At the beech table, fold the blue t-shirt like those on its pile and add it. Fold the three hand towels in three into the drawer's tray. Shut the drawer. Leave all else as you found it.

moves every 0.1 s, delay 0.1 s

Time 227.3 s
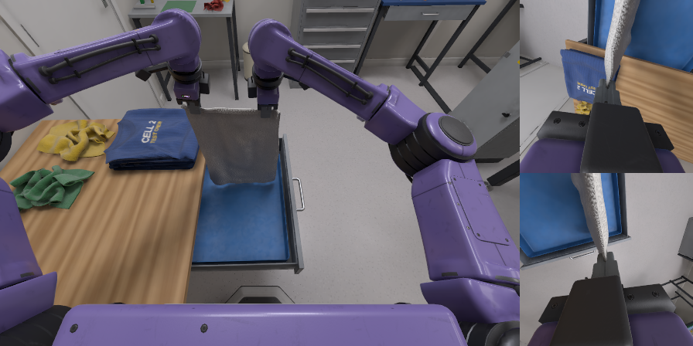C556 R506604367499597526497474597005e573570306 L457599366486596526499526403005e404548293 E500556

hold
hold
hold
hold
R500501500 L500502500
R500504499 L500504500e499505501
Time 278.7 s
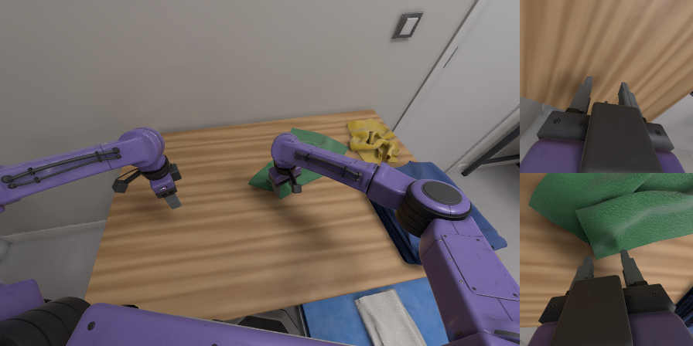C552 R524661352508600504588491547051e580590294 L437640330500600500545500411050e376569275 E508552

R499513501500498500500
R498515501500497500500
R498515501500497500500
R498513500
R499511500500498500500
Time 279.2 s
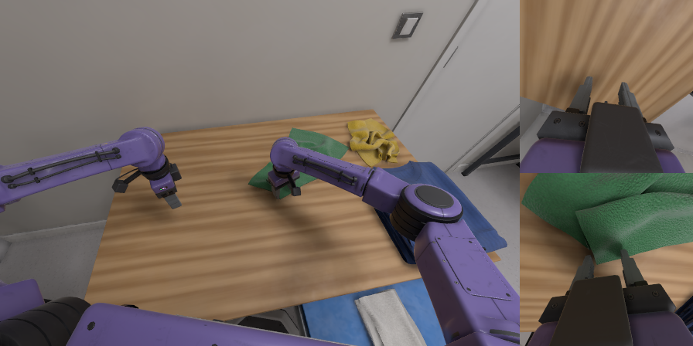C552 R523666352508600504587491549051e579594294 L437639330500600500545500411050e376569275 E508552

hold
hold
hold
hold
R502502501501500499493
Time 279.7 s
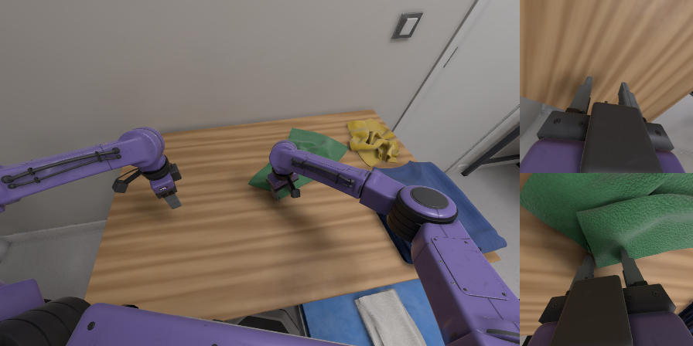C552 R523669353507600504586492551051e578595294 L437639330500600500545500411050e376569275 E508552

R503502502501500498488
R505502503502500497500
R505502503502500497493
R506502504502500497500
R506502504502500497494
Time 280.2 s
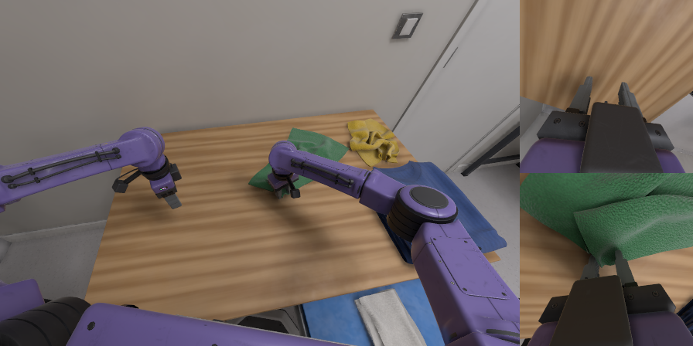C552 R523669353509599506585489551033e578594294 L437639331500600500545500411050e376569275 E508552

R507502504502500497500
R506502504502500497493
R507502504
R506502504501500498494
R507502504
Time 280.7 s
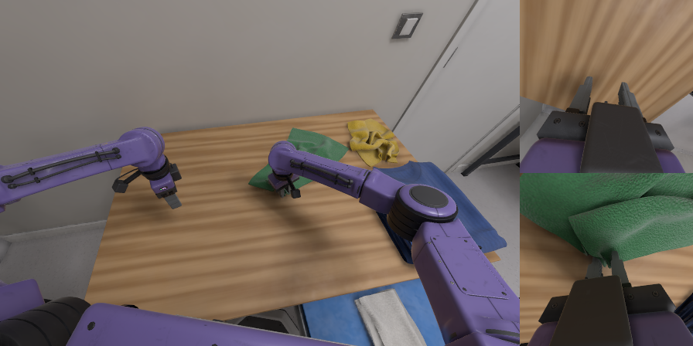C552 R525669354512599507585486551020e578594294 L437639331500600500545500411050e376569275 E508552

R506501504501500499495
R506501504
R505501503500500500496
R504501502
hold
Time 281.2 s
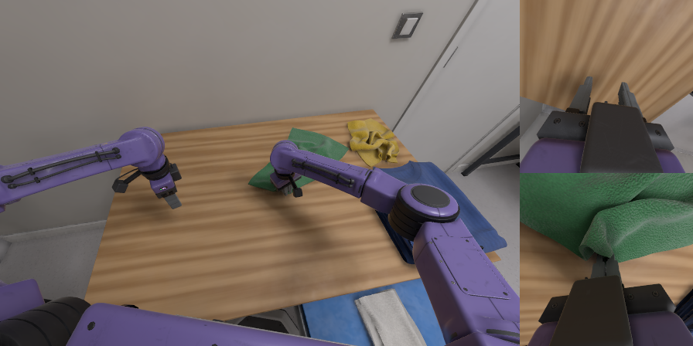C552 R527669355513599508585485551006e578593294 L437639330500600500545500411050e376569275 E508552

R502501501
hold
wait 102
R501500499 L503500502500502500500
R501498499500499500500 L505500505500504500500
R502496498e505500499 L509500508501506500500
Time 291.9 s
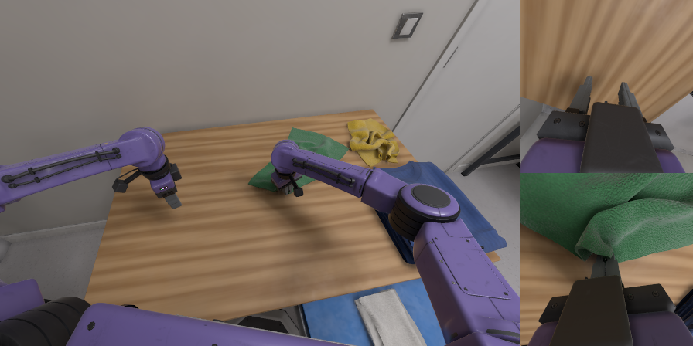C552 R527669355513599508585485551006e578593294 L437639331500600500544500410050e376569275 E508552

R503494497500498500500e507501498 L512500510501508500500
R503492495500497500500 L515500512501510499500
R504491494500497500500 L517500514501511499500
R506493493500496500500 L521501516502513499500
R507495491500496500500 L524502517502515499500
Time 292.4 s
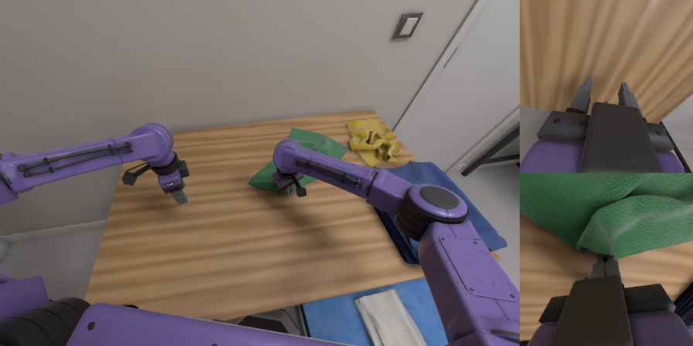C552 R528666354513599508583484553006e581593293 L442640334500600501534501406050e379567280 E508552

R510498488500494500500 L527503518502516500500
R513499486500493500500 L528503518502516499500
R516500483500491500500 L529503517502516499500
R518501481499491500500 L530503516502516499500
R521501478499491500500e529501487 L532503515502516499500e522501523
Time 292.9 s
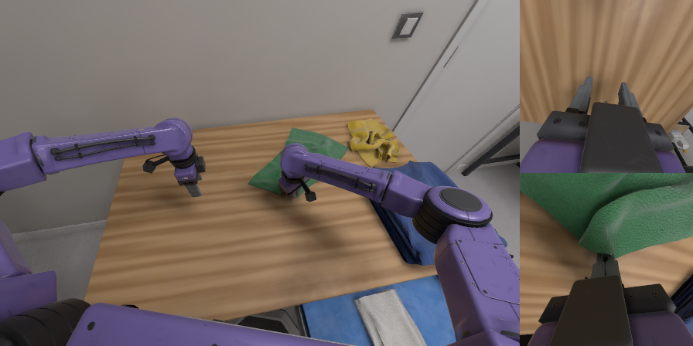C552 R532665349512599510579484559006e588592291 L452641341501600503514502401050e387564290 E508552

R523501477499491500500e530501485 L533503515502516499500
R524502476500491500500e531501483 L534504515502516499500
R524502476500491500500e530501482 L535504514502516500500
R523502477500491500500 L536505513502516500500
R522502479499491500500 L537505513502516500500
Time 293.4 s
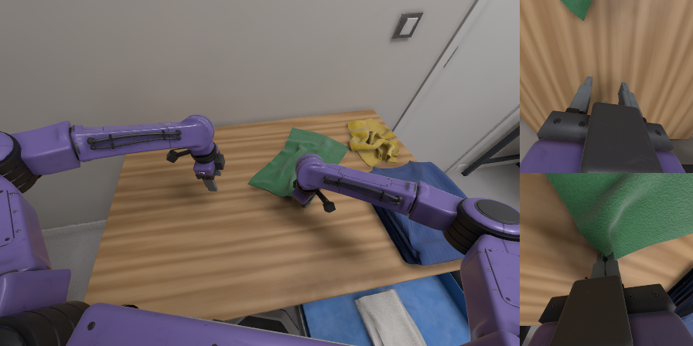C552 R541666340511599512571484569006e600592285 L465642348503600504491504400050e397564299 E508552

R520502481499491500500 L539506513502516500500
R518502484499491499500 L541507514502516500500
R514501487500491500500 L542508513502515500500e535509519
R510501491500491500500 L542509513502515500500
R506500494 L541509512502514500500
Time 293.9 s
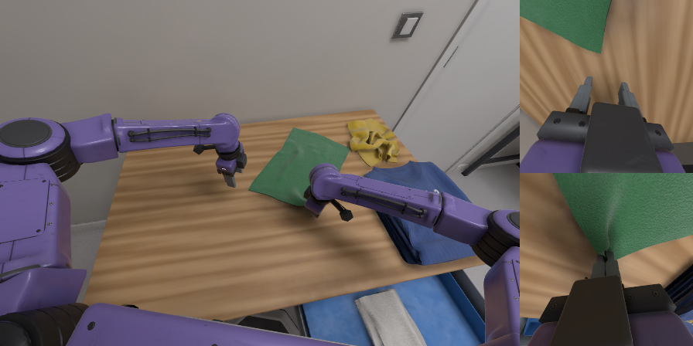C552 R549666333510599512562484577006e610591279 L481645353503600505469506405050e410566308 E508552

L538508511502514500500
L534507509502512500500
L530506507502510500500
L525505506502508500500
R500500500500499500500 L521504504501507499500
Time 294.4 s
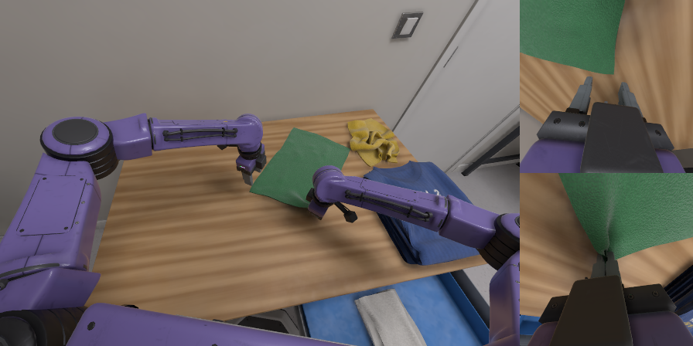C552 R550666331509599513557484580006e611591277 L496648357504600507452508412050e424569313 E508552

L513503503e511507503
Le503507501
hold
hold
hold
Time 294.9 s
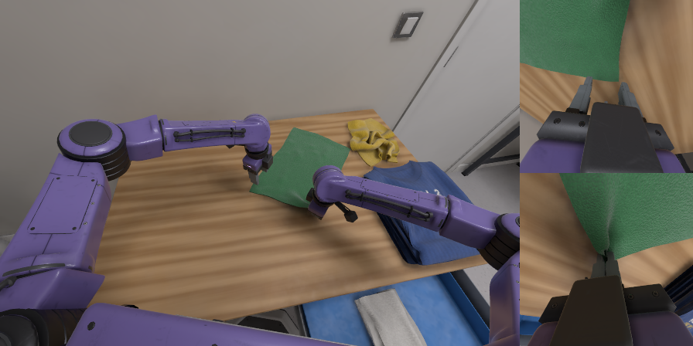C552 R550666331509599513557484581006e612591277 L501649358505600507447509416050e428571314 E508552

hold
L503504498
L505509497500499501500
L508516496500498501500
L510520496500496500500
L511523495500496500500
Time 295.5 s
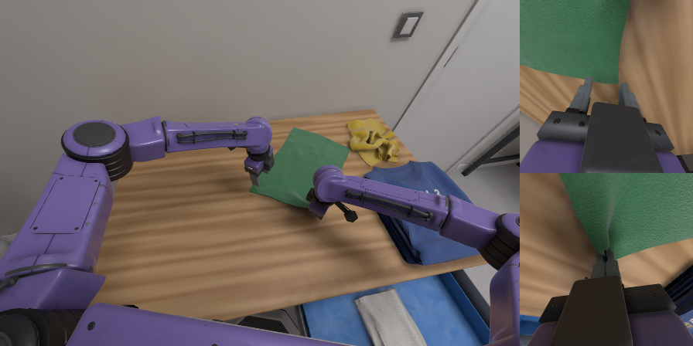C552 R550666331509599513557484581006e612591277 L502651358504600507448508415050e430572314 E508552

L511524495500495500500
L509524495500495500500
L507522497501495500500
L504519498
L502517499e504510500
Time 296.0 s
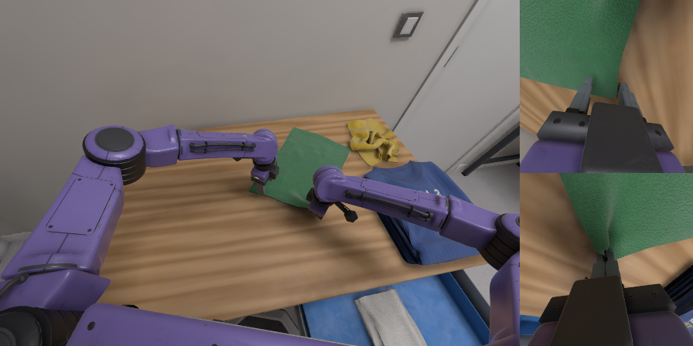C552 R550666331509599513557484581006e612591277 L506660356504600507453508412050e435576315 E508552

L500515499e502511500
L500513500e502511500
L500512500
L500509500
L500507500
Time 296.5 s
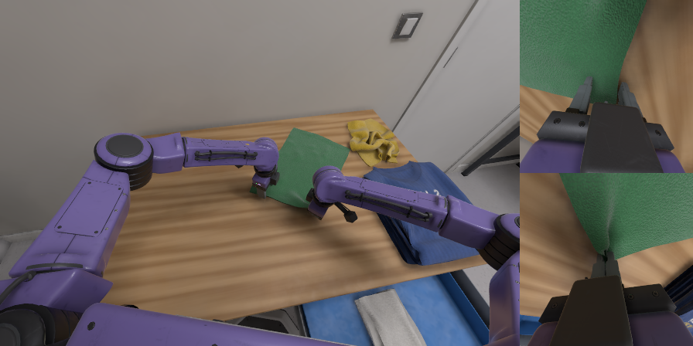C552 R550667331509599513557484581006e612591277 L507667356504600508455509411050e436580315 E508552

hold
hold
L500504500
hold
hold
L500504501501500499495
